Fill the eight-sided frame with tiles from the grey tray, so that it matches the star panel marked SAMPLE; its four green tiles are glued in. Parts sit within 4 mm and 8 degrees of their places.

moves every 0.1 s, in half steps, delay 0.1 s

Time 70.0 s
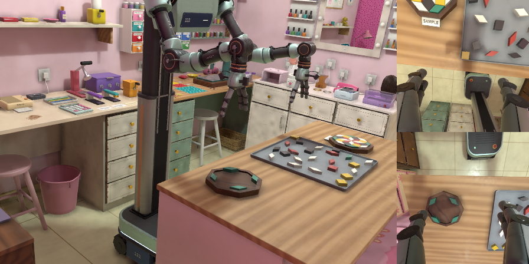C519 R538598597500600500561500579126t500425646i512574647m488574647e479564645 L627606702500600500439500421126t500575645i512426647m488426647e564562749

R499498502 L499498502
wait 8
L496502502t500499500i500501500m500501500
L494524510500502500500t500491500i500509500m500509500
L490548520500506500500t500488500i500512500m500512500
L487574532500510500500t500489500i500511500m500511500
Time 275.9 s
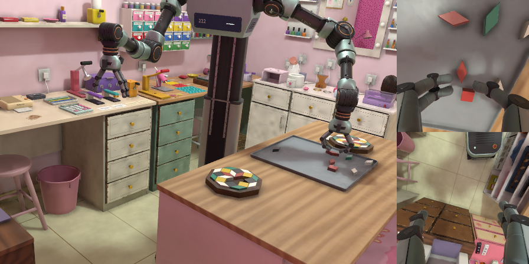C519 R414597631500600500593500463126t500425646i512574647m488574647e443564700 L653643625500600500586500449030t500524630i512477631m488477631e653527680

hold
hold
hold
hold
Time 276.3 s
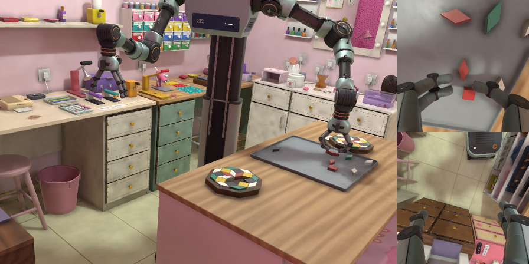C519 R413598630500600500593500463126t500425646i512574647m488574647e443564700 L652642624500600500586500449030t500524630i512477631m488477631e653527680

hold
hold
hold
hold
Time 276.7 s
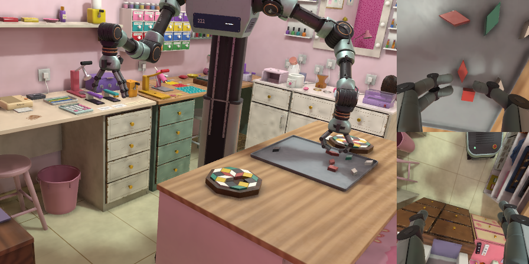C519 R414598630500600500593500463126t500425646i512574647m488574647e443564700 L652643625500600500586500449030t500524630i512477631m488477631e653527680

L502526504
L503554507
L500558507
L500544504
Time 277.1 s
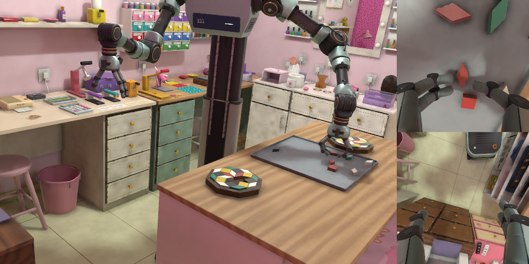C519 R413598630500600500593500463126t500425646i512574647m488574647e443564700 L653650625499600500586501449030t500524630i512477631m488477631e650535683

L498522503
hold
hold
hold
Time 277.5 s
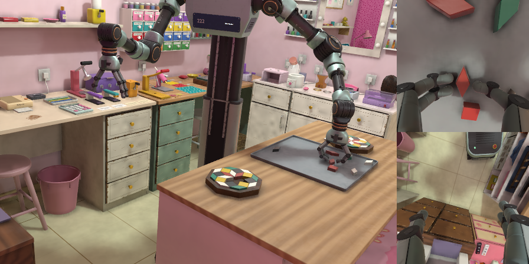C519 R413598630500600500593500463126t500425646i512574647m488574647e443564700 L652654625500600500586500449030t500524630i512477631m488477631e645543684

L499498502
hold
Lt500493500i500505500m500506500
hold
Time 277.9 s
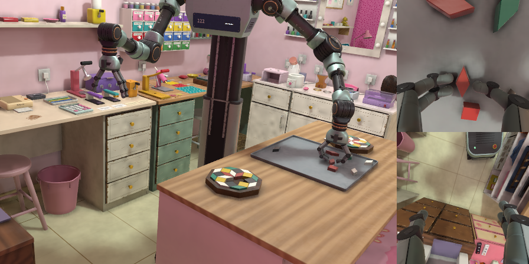C519 R413598631500600500593500463126t500425646i512574647m488574647e443564700 L653655625500600500586500449030t500524630i512477631m488477631e645543684

Li500505500m500506500
Li500506500m500506500
Lt500498500i500505500m500506500
Lt500498500i500506500m500506500
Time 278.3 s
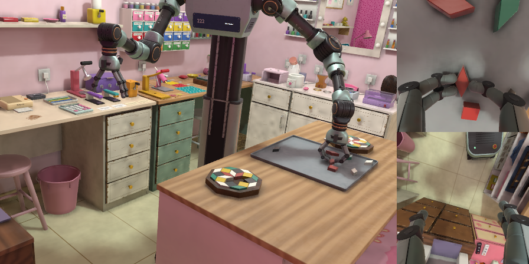C519 R413598630500600500593500463126t500425646i512574647m488574647e443564700 L652655625500600500586500449017t500518630i512484631m488484631e645543684

Lt500501499i500501499m500502499
Lt500498497i500503498m500503497
Lt500494496i500504497m500505496
Lt500492496i500505497m500506496
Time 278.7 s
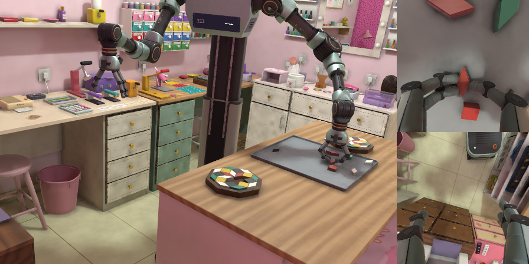C519 R413598630500600500593500463126t500425646i512574647m488574647e443564700 L652655625500600500586500449016t500519629i512485631m488486631e645543684

hold
Lt500491496i500507497m500507497
hold
L501494503
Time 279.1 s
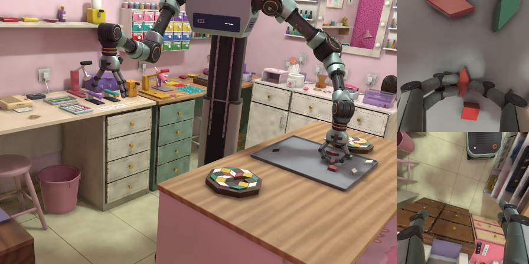C519 R413598630500600500593500463126t500425646i512574647m488574647e443564700 L652655625500600500586500449016t500518630i512485631m488486631e645543684

L501478503
L499454502
L489442488500492500500
L468446464500480500500
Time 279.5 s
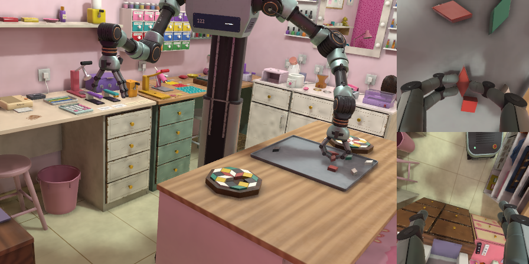C519 R413598630500600500593500463126t500425646i512574647m488574647e443564700 L653649625500600500587500450016t500518630i512485631m488486631e648538684

L452464442500470500500
L446482428500466500500
L448494432500466500500
L457498445500472500500
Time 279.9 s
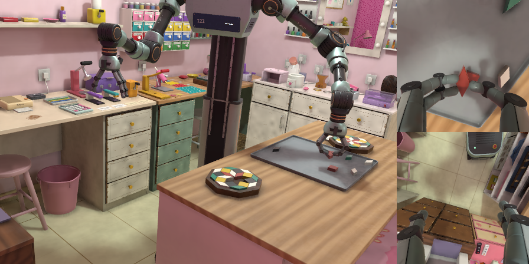C519 R413598630500600500593500463126t500425646i512574647m488574647e443564700 L643643612500600500595500470016t500518630i512485631m488486631e647538679

L470498465500482500500
L487496487500492500500
L496496500
L501496503498500499500
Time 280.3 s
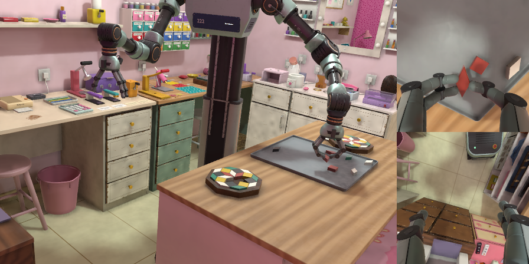C519 R413598630500600500593500463126t500425646i512574647m488574647e443564700 L638643605500600500598500481016t500518630i512485631m488486631e641546675

hold
hold
hold
B500500499
B502499493
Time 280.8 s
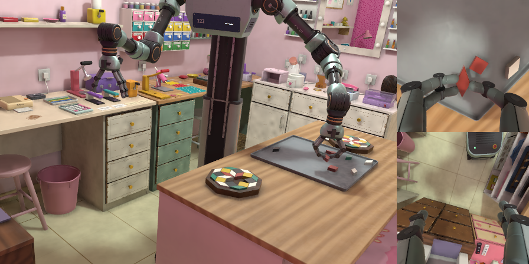C519 R413598630500600500593500463126t500425646i512574647m488574647e443564700 L638643605500600500598500481016t500518630i512485631m488486631e641546675

B507497480
B512494465
B515492451
B518490440
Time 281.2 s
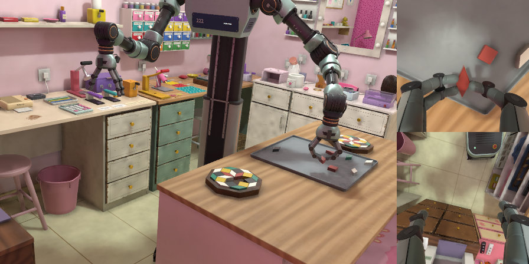C519 R407597636500600500591500458126t500425646i512574647m488574647e439564703 L630643598500600500597500476016t500518630i512485631m488486631e635546668

B522488431
B523487429
B523486425
B522487426
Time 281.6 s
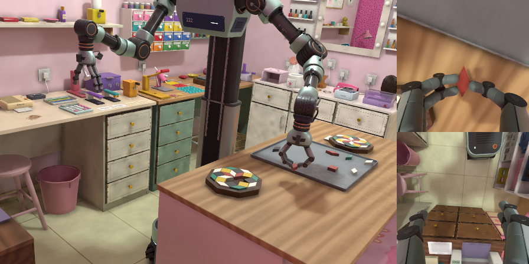C519 R382598655500600500581500441126t500425646i512574647m488574647e427564715 L593643575500600500591500458016t500518630i512485631m488486631e613546643

B521488431
B519490439
B515492451
B511494463
